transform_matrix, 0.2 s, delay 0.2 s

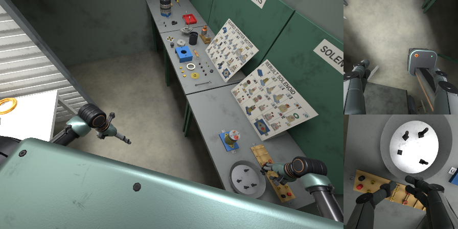R 333 -435 887, 1 1 -100, 59 81 2, 18, tips 0 -18 145, 12 17 146, -12 17 146. L 295 359 979, 0 0 -100, 0 -100 0, 126, tips 0 75 145, 12 -74 147, -12 -74 147. Base. Camera 120 17 1660, 49 12 -87, 25 -97 0
right matrix: -0.811 0.585 0.014 0.333 0.585 0.811 0.014 -0.435 -0.003 0.020 -1.000 0.887; gripper: 0.018; thumb: 0.000 -0.018 0.145; index: 0.012 0.017 0.146; middle: -0.012 0.017 0.146
left matrix: 1.000 0.002 -0.001 0.295 0.002 -1.000 0.001 0.359 -0.001 -0.001 -1.000 0.979; gripper: 0.126; thumb: 0.000 0.075 0.145; index: 0.012 -0.074 0.147; middle: -0.012 -0.074 0.147
base: 0.000 0.000 0.000

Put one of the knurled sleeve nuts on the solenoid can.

right matrix: -0.775 0.631 0.022 0.330 0.631 0.775 0.023 -0.471 -0.002 0.032 -0.999 0.876; middle: -0.012 0.017 0.147
left matrix: 1.000 0.002 0.002 0.293 0.002 -1.000 0.002 0.359 0.002 -0.002 -1.000 0.980
